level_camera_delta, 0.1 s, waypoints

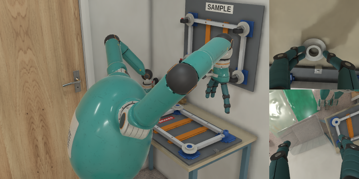R 313 500 1082, 0 100 0, -20 0 98, 126, tips 0 -75 146, 12 74 147, -12 74 147. L 58 865 1793, -1 100 -1, 84 1 55, 47, tips 0 32 145, 12 -32 147, -12 -32 147. Base. Camera 1691, -1 38 93, 100 3 0

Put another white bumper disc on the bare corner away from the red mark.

R500500500500500500500 L500503500500501499487t500493500i500507500m500507500 B500500500
